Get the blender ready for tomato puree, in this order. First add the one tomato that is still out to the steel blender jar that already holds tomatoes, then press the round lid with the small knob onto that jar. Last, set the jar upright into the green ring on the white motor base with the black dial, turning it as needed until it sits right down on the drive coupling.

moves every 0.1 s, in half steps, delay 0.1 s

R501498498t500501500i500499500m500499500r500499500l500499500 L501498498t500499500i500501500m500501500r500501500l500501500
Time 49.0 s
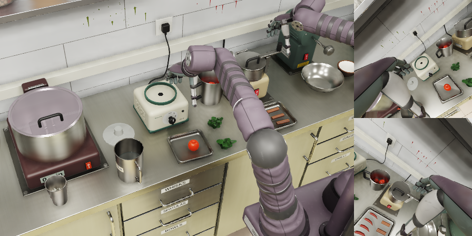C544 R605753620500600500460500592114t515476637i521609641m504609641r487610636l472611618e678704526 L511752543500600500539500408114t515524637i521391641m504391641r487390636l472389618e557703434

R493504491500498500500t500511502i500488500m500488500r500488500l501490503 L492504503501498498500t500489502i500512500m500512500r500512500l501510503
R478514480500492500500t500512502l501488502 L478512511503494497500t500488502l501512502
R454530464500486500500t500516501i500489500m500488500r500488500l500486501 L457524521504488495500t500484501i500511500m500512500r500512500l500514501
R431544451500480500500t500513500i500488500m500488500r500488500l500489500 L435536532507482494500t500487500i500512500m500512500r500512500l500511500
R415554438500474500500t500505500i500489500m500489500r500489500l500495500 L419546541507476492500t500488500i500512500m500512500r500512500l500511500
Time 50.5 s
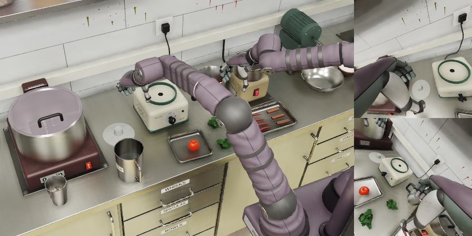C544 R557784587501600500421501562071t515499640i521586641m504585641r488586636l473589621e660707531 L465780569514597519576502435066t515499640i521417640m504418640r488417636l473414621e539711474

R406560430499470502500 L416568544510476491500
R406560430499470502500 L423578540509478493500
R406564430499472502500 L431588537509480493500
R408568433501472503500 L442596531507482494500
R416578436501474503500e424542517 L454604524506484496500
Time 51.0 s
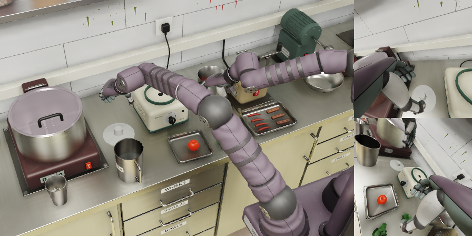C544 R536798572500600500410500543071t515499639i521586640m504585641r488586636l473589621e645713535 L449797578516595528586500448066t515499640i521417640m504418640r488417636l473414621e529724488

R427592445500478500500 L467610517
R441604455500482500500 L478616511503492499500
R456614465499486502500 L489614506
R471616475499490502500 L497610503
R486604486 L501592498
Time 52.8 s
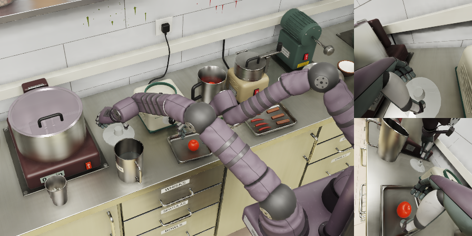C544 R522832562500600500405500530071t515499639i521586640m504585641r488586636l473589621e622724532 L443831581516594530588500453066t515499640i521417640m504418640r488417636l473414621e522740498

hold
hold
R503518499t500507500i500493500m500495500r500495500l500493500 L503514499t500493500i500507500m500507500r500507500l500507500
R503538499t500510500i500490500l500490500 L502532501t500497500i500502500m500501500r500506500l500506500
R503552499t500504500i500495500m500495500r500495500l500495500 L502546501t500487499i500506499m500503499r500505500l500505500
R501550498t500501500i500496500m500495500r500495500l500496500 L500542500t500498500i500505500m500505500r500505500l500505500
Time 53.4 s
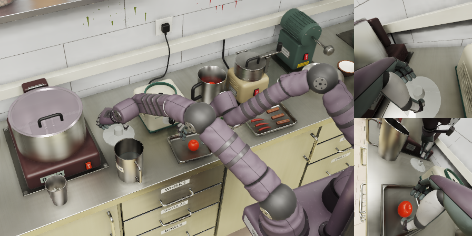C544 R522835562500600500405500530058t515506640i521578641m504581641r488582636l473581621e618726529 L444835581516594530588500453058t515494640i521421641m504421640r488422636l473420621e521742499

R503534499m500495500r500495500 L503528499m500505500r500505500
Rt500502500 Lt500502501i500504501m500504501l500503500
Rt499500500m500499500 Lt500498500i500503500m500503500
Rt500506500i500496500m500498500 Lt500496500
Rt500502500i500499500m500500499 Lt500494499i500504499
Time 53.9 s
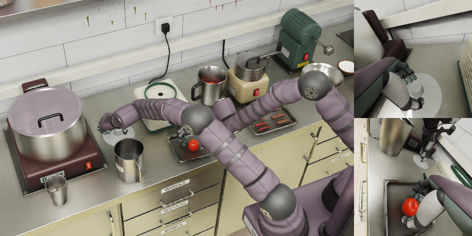C544 R522841562500600500405500530053t515507640i521575641m504576641r488576636l473579621e614728525 L443840581516594530588500453047t515490640i521428641m504428640r488428636l473425621e520744500

R503498499t500505500i500498500m500498500 Lt501484498i500509498m500505499
Ri500495500m500495500r500495500l500495500 Lt500496500i500504500m500505500r500505500l500505500
Ri500495500m500496500 Lt500498501i500503501
Rt500502500i500495500m500495500r500495500l500495500 Lt499504501i500498501m500504501r500505500l500505500
Rt500502500i500495500m500495500r500495500l500495500 Lm500504500r500505500l500505500
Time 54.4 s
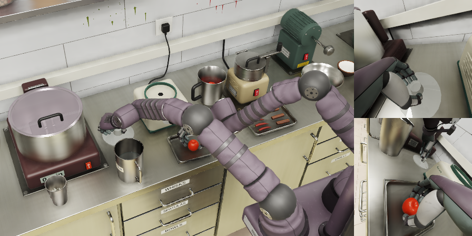C544 R522841562500600500405500530042t515512640i521569641m504571640r488572636l473574621e614728525 L443840581516594530589500453033t515482640i521434641m504433640r488432636l473429621e520744500

Rt500502500i500495500r500495500l500495500 Li500497500m500505500r500505500l500505500
Rt500499500i500501500m500495500r500495500l500495500 Lm500505500r500505500l500505500
Rt500501500i500499500m499500500r500493500l500494500 Lt500497500i500501500m499500500
Rt500506499i500497499m500500499r500495500l500495500 Lt501492499i500504499m500499499
Rt500511499i500494499m500499499 Lt501490498i500505499m500500499
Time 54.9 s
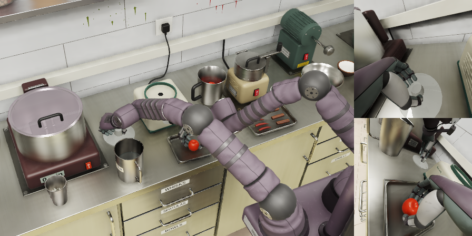C544 R522841562500600500405500530039t515512640i521566641m504566641r488563636l473566621e614728525 L443840581516594530589500453034t515484640i521432641m504437641r488439636l473436621e520744500

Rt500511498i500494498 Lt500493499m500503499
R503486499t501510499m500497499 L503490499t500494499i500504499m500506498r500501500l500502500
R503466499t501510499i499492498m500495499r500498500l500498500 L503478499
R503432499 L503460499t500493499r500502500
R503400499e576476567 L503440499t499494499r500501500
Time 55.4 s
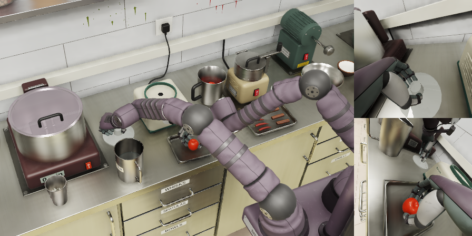C544 R522838562500600500405500530036t515515639i521565641m504566640r488560636l473563621e618726528 L443838581516594530589500453030t515481639i521435640m504436640r488440636l473438621e521742500

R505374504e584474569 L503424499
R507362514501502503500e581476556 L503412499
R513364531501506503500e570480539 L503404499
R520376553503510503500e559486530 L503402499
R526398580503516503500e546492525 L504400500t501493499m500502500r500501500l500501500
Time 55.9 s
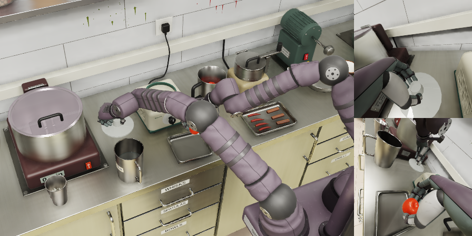C544 R523813565499600501405499532035t515514640i521565641m504566640r488559636l473562621e634720538 L443822581516594530589500454024t514477639i521437639m504440639r488441636l473438621e524735496

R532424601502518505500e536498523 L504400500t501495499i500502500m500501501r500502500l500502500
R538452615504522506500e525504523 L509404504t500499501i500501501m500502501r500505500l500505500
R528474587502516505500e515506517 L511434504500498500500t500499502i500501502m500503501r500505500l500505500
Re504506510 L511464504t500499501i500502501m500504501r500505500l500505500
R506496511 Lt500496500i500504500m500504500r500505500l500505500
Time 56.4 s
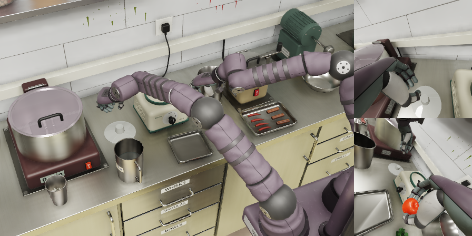C544 R529800585496600503410495544035t515514640i521565641m504566640r488559636l473562621e640720542 L444804582516594530589500454017t515473640i521439641m504443640r488446636l473443621e527729494

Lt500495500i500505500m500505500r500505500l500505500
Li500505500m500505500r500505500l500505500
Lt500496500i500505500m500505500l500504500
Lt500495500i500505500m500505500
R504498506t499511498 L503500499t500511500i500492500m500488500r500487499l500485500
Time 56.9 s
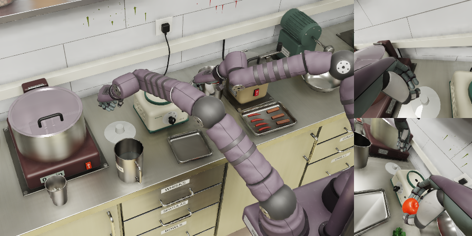C544 R529800586496600503410495544035t515514640i521565641m504566640r488559636l473562621e640720542 L445803582516594530589500454003t515467640i521447641m504451641r488453636l473451621e527729494

R510498523501504503500 L503508499t500524500i500479500m500474500r499471501l500476500
R517498548501510503500 L504518501t500530500m500471500r500475500l500472500
R524500574502516505500 L503530503t500519500i500482500r501487500
R529500594502518505500 L502540505m500492500r501491499l500489499
R534502609504520506500 L502552505r500493500
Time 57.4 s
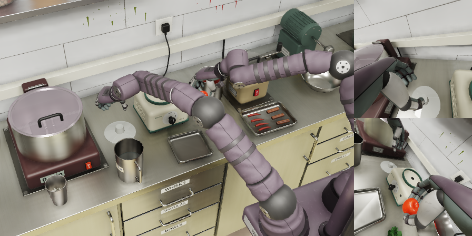C544 R531800595494600504413493549035t514514639i521565641m504566640r488559636l473562621e641722544 L445807583516594530589500454058t515495640i521423641m504421641r488426636l473420621e527731495

R537500616506522507500 L502560505
R538500619506522507500 L504566506500502500500
R538498619506524507500 L502566505
R538500621504524506500 L503564503
R535502616504522506500 L503558503
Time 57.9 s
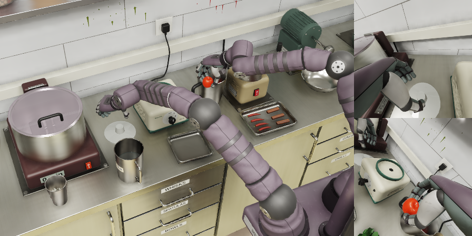C544 R538800620491599508423487563035t514514639i521565641m504566640r488559636l473562621e640727550 L445821584516594530589500454062t515496640i521420641m504419641r488419636l473416620e524737498

R535506611506520507500 L502550501
R530514592506518507500t501511499 L503540499
R520524562 L503530499
R511528532 L503520497
hold
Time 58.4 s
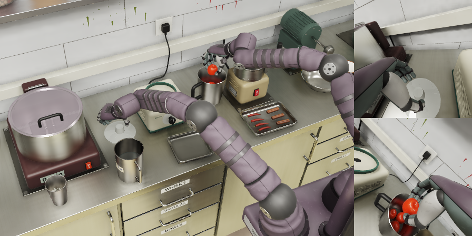C544 R544804640488599512432483571035t515514639i521565641m504566640r488559636l473562621e638734555 L445831584516594530588500453062t515496640i521420641m504419641r488419636l473416620e523740500

R504508501502502501500
R503500497
hold
hold
R503514499 L502508501t500495500i500504500m500504500r500504500l500504500
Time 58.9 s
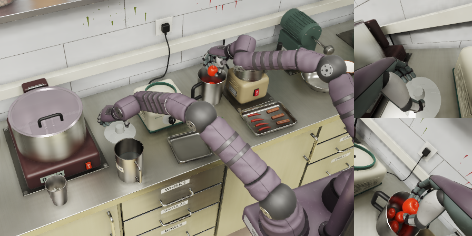C544 R544806641488598513433482572035t515514639i521565641m504566640r488559636l473562621e637734555 L445832584516594530588500453062t515496640i521420641m504419641r488419636l473416620e523741500

R503530499 L502518501t500493500i500505500m500505500r500505500l500506500
R503552499e491522511 L503532499i500505500m500505500r500505500
R503560499e487522510 L503536499t500498500i500505500m500505500r500505500l500505500
R503558499e484522508 L503534499i500504500m500504500
R503544499e481516503 L503526499
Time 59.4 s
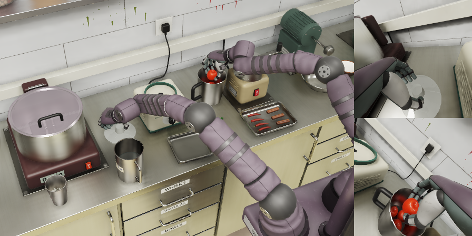C544 R544814642488598513433482572035t515514639i521565641m504566640r488559636l473562621e635737556 L444837584516594530588500453048t515490640i521427641m504427641r488426636l473424620e521744502

R503528497e487512501 L503516499t500498500
Re493508501 Lt500499500i500502500m500501500
Lt500495499i500504499m500502499
Lt500499500i500501500m500501500
Li500498500m500499500
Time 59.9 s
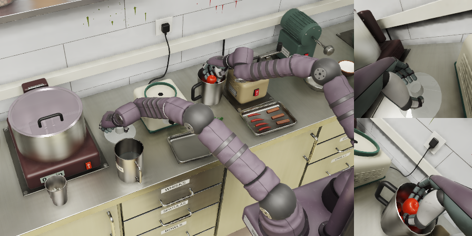C544 R544819642488598513433482572035t515514639i521565641m504566640r488559636l473562621e633738556 L445840584516594530588500453041t515486640i521431640m504430640r488427636l473425620e521745502

hold
Rt500505499i500497499m500498499 Lt500495500i500505500m500505500r500505500l500505500
Rt501500500i500499500m500499500 Li500505500m500505500
Rt500498500i500502500m500502500r500502500l500502500 Lt500495500i500505500m500505500r500505500l500505500
Rt500496500i500504500m500505500r500505500l500505500 Lt500495500i500505500m500505500r500505500l500505500
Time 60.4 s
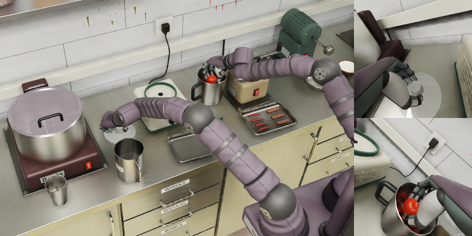C544 R544819642488598513433482572038t515512640i521566641m504566641r488560636l473562621e633738556 L444840585516594530588500453034t515483640i521434641m504433640r488432636l473430620e521745502

Rt500495500i500509500m500508500r500511500l500513500 Li500505500m500505500r500505500
Rt500495500r500511500l500513500 Lt500499500i500501500m500500499r500506500l500506500
Ri500504500r500509500 Lt500491498i500503499m500501499
Lt501483496i499506497m500503498
Lt501480495i499510496m500505498
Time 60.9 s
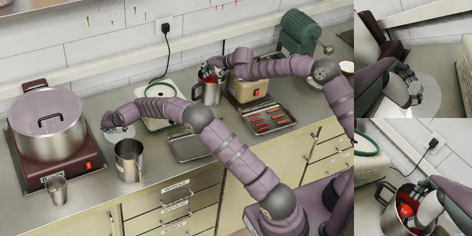C544 R544819642488598513433482572051t515508640i521574641m504574641r488574636l473577621e634738556 L444840585516594530588500453030t515480640i521435641m504435640r488440636l473437620e521745502

Rt500499500
R503488499 L503490499t501482496i499512497m501508498r500502500l500501500
R503466499 L503478499
R503436499t501500500 L503460499
R503404497t500503500 L503442499
R510384497 L503428499
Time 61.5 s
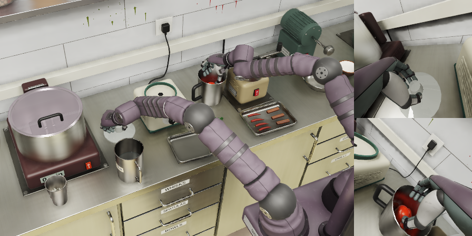C544 R544813642488598513433482572051t515508640i521574641m504574641r488574636l473577621e636736556 L444837585516594530589500453029t515479639i521436641m504435641r488442636l473438620e522742501

R517372496 L503416499
R537376493498500499500 L503408499
R563386493 L503404499
R589406488496500499500 L504402500
R610430488 L504402500
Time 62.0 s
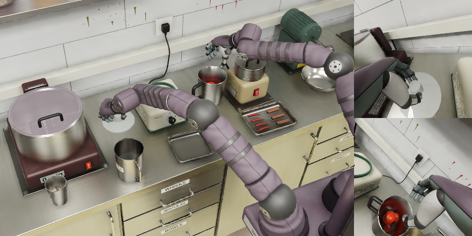C544 R550788641488598513433483572049t515510640i521574641m504574641r488574636l473577621e647727553 L444819585516594530589500454029t515479639i521436641m504435641r488442636l473438620e525735498

R623448485497500497500 L510404502
R629460485497500497500 L517406507500498500500
R632464484495500496500 L533416515500496500500
R632466484 L550428527500492500500
R633466487495500496500 L566450535500490500500
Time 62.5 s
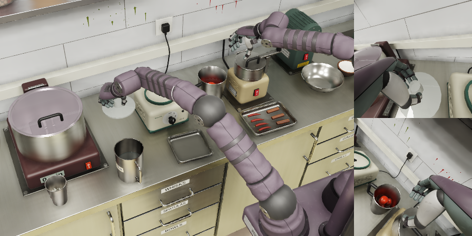C544 R576777638490599511433485573049t515510640i521574641m504574641r488574636l473577621e667716547 L447800586516594530589500455029t515479639i521436641m504435641r488442636l473438620e531728496

R631466486 L576468541500490500500
R631466486495500496500 L582484544500490500500
R630466483 L583492546499488502500
R629468485497500497500 L578496542499488502500
R624468486497500497500 L570498539500490500500
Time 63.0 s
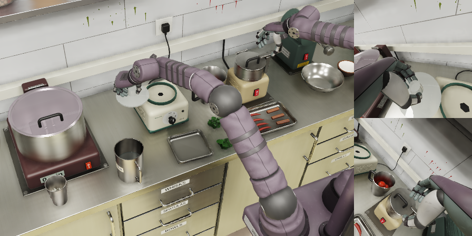C544 R604771635492599508432488573049t515510640i521574641m504574641r488574636l473577621e684710537 L463795595513594531593500462029t515479639i521436641m504435641r488442636l473438620e544722502

R607472487 L557498530500492500500
R582478488497500497500 L543498522
R553486491 L527498513500496500500
R528492494
hold
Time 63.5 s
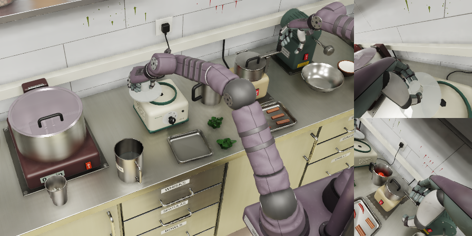C544 R623766633494600507432491573049t515510640i521574641m504574641r488574636l473577621e690708530 L473794601511594532594500467029t515479639i521436641m504435641r488442636l473438620e551721505

hold
hold
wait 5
L517500507500498500500
L538500518500494500500
L567502536500490500500
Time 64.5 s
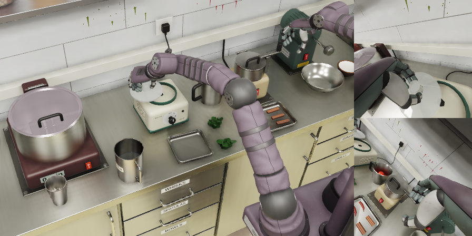C544 R624766633494600507432491573049t515510640i521574641m504574641r488574636l473577621e690708530 L475795602511594532595500468029t515479639i521436641m504435641r488442636l473438620e553721506

L590502549500488500500
L606504558499486502500
L612504560499484502500
L613502561500484500500
L613502563500484500500e577524540
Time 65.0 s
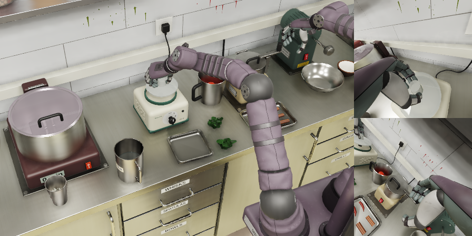C544 R624766633494600507432491573049t515510640i521574641m504574641r488574636l473577621e690708530 L494796613508594533597500477029t515479639i521436641m504435641r488442636l473438620e571723515

L613502563500484500500e571530537
L615504563500484500500
L615504563500484500500
L615504563500484500500
L613502561500484500500t502482496i499513496m500508497
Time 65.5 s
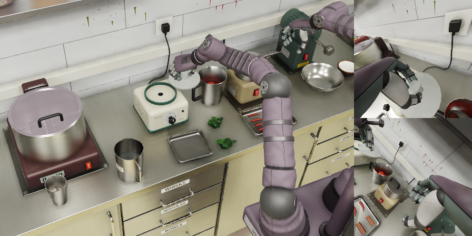C544 R624766633494600507432491573049t515510640i521574641m504574641r488574636l473577621e690708530 L518797627504594534599500489029t515479639i521436641m504435641r488442636l473438620e585731523

L613504561500484500500
L608504559502486501500
L599508555502486501500
L573518538
L545526522501494498500
